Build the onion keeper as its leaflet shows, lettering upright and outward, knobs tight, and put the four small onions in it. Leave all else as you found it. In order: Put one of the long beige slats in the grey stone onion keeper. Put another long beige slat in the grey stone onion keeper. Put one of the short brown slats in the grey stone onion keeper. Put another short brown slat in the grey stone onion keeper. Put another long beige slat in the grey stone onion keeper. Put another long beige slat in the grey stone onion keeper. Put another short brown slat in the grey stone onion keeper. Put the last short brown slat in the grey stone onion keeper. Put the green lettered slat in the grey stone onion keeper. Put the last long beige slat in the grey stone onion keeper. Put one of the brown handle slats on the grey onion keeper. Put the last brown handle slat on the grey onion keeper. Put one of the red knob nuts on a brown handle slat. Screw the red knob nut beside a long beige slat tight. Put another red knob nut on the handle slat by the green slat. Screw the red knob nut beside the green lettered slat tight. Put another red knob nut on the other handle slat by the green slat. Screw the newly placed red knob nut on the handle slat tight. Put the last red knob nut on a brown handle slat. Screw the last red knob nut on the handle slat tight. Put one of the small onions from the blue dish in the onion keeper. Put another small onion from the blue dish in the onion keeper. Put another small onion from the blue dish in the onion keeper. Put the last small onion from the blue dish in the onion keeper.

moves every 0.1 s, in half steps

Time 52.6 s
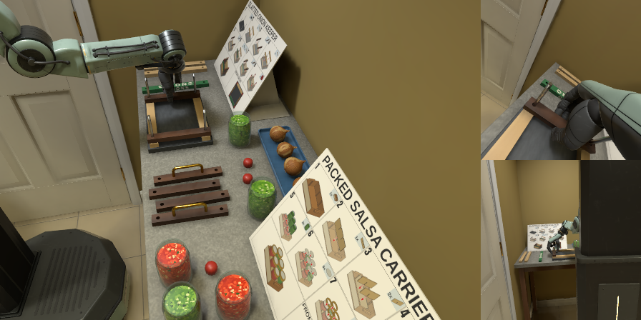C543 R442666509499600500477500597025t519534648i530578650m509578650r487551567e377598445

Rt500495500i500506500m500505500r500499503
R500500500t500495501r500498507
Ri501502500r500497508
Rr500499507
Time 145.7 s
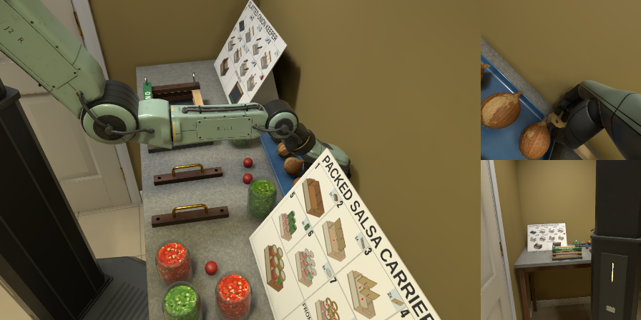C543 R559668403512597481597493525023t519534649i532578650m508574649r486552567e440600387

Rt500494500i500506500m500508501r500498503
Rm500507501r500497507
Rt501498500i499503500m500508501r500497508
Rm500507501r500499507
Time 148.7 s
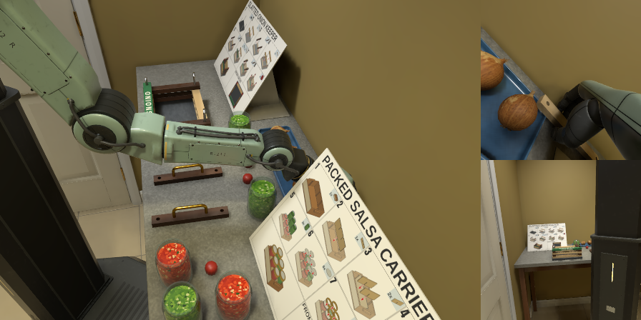C543 R562673390522596482595483527024t519535649i531577650m508579650r487549580e439601382

Rt500505498i500498499m500498499r500500499
Rt502520494i499491497m499490496r500500497
Rt504533487i498484494m499483493r500500496
Rt504536485i497482494m499482493r500500496
Rt504536485i497482494m499482493r500500497
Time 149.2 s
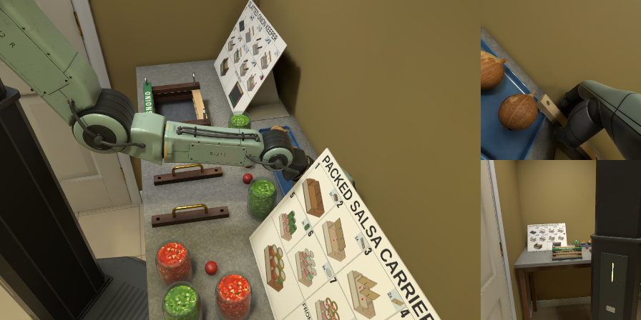C543 R562673390522596482595483527020t520537648i531576649m508577649r487549576e439601382

Rt504536485r500500497
Rr500500497
Rr500501497
R500496500t504534486m499483493r500501497
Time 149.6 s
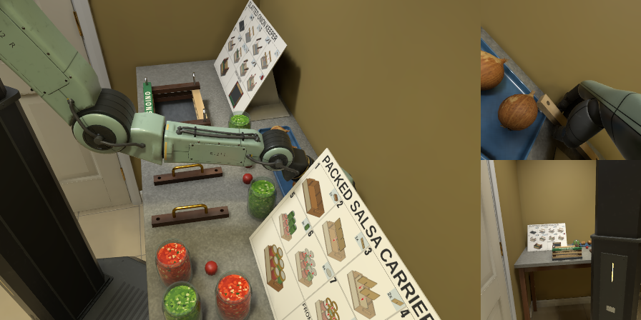C543 R562673390522596482595483527020t520537648i530576649m508576649r487549572e439601382

R500492500
R498486501t503533487i498484495m499485494r500501497
R499476503t503532487
R499472503r500501498
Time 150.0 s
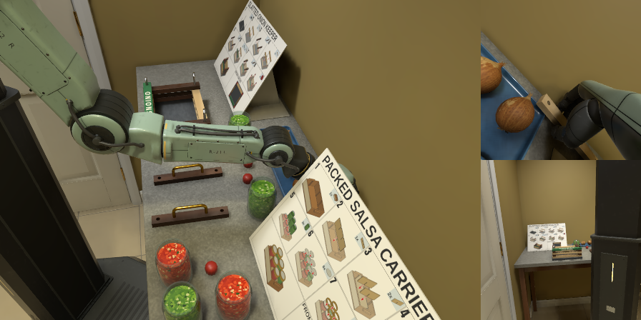C543 R562670390522596483595483527020t520537648i530576650m507576649r487551568e438601382

R499470503t503531488r500501499
R499476503
R499482503
R499490503t502530489i499485495m500486494
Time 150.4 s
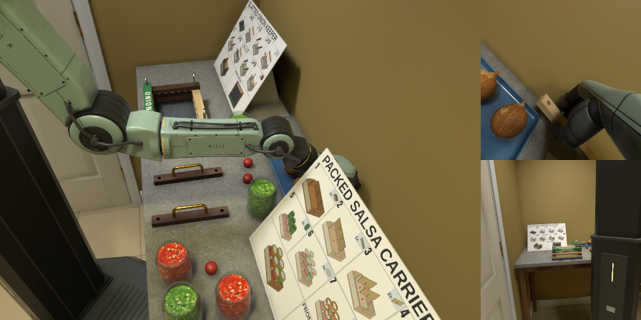C543 R562665391522596483595483527020t520537648i530576650m507576649r486551567e436602382

R500496500
hold
Rt502529489i498486495
hold
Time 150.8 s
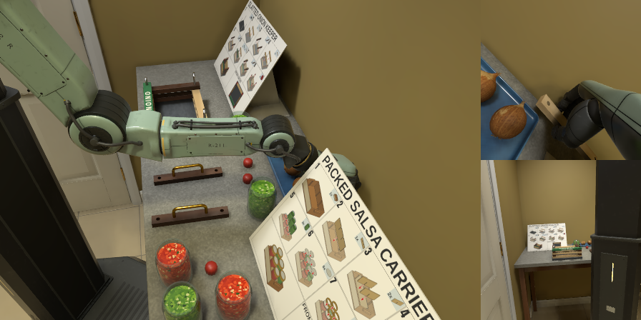C543 R562664391522596483595483527020t520537648i531576649m508576649r486552567e436602382

R499492506
R494482516
R485470536
R474460563497500499500
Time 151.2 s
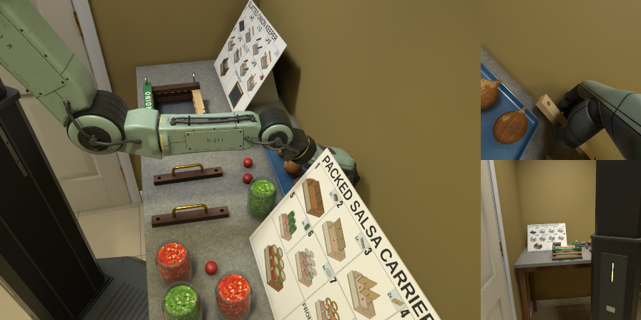C543 R561661393522596483595483527020t519537648i531576649m508576649r486552567e435603383

R466454583
R463454592497502499500
R458458592497502502500
R453462591497500502500
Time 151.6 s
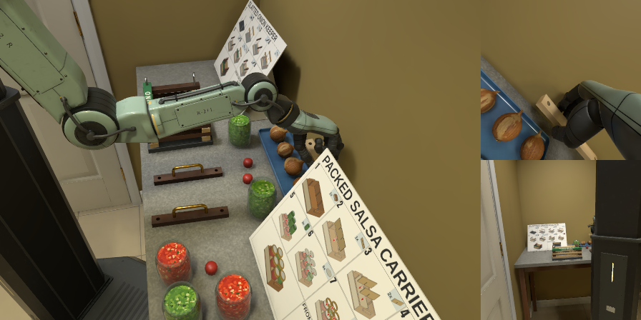C543 R552650414522595480595483527020t519537648i531576649m508576649r486552567e429604389

R449466589498500501500
R444468590498502501500
R441470589497502502500
R436474585497500502500
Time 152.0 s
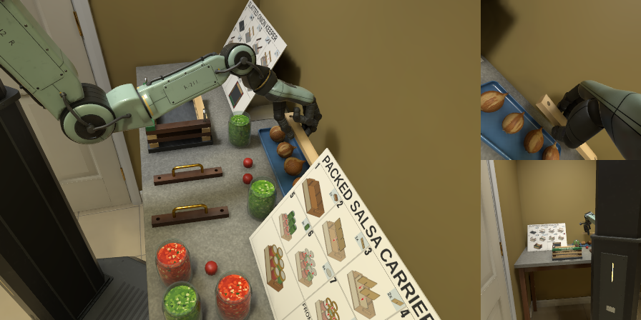C543 R540643434522595478595484526020t519537648i531576649m508576649r486552567e424605394

R433478583497500502500
R430480582
R425484579498500501500
R420488575497502502500
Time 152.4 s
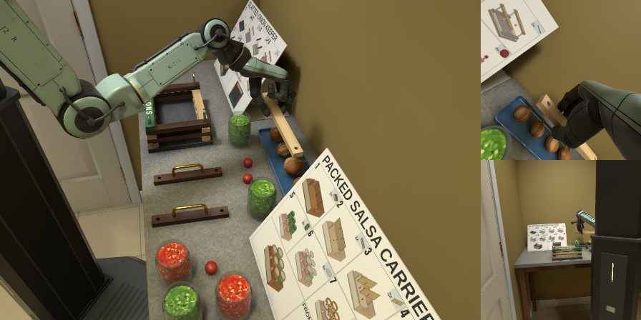C543 R524638452522595477595485526020t519537648i531576649m508576649r486552567e419606399

R419492573
R418494571497500502500
R413498567497500502500
R410502564
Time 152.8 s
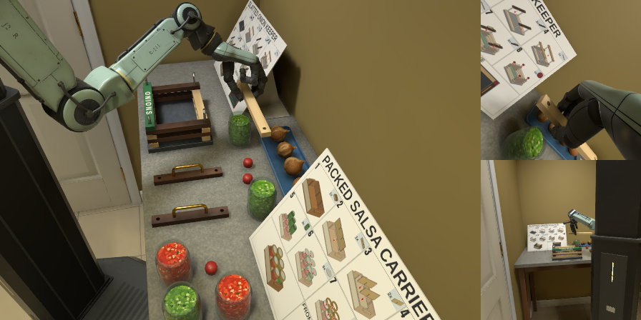C543 R505637467521594474596485526020t519537648i531575649m508576649r486552567e414606404

R408506561497502502500
R407508559
R406510557497500502500
R406512553497500502500
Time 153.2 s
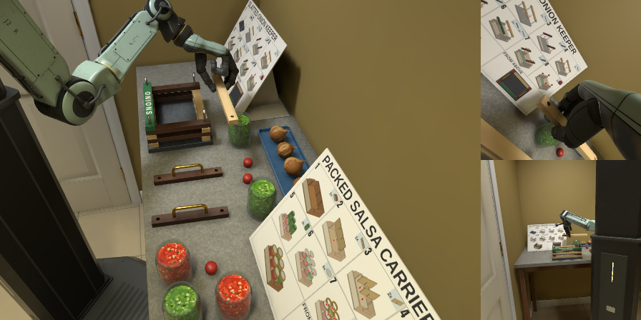C543 R485638480521594472596486525020t519537648i531575649m508576649r486552567e409605408

R403514550
R401518546497500502500
R402520543
R403520542
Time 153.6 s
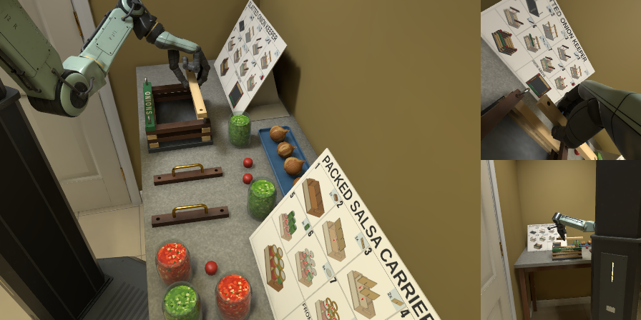C543 R466641490521593471596487525020t519537648i531575649m508576649r486552567e403604413

R416526536498502504500
R440532525
R467532515
R487526506
